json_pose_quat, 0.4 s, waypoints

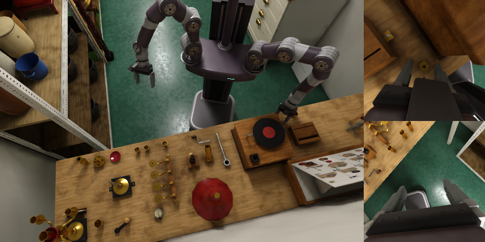R 287 -421 233, 43 5 -90, -15 -98 -13, 94. L 267 425 27, 40 -15 -90, -35 -94 0, 56. Base. Camera 919 -3 1289, -38 -13 -92, -22 97 -5
{"right": {"position": [0.287, -0.421, 0.233], "rotation": [0.046, -0.971, 0.089, -0.218], "gripper": 0.094}, "left": {"position": [0.267, 0.425, 0.027], "rotation": [0.040, 0.961, -0.171, 0.215], "gripper": 0.056}, "base": [0.000, 0.000, 0.000]}

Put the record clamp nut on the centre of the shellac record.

{"left": {"position": [0.269, 0.423, 0.022], "rotation": [0.038, 0.961, -0.170, 0.215]}}
